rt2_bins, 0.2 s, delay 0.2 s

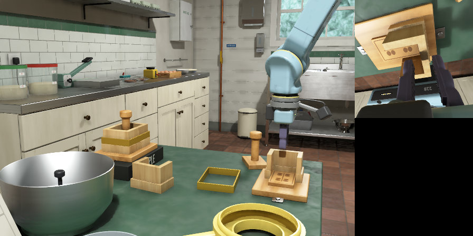R 427 -45 101, 0 0 -100, 0 -100 0, 24. Camera 337 821 320, 39 -90 -18, -92 -40 0

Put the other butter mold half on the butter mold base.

0 158 149 130 127 129 125 170
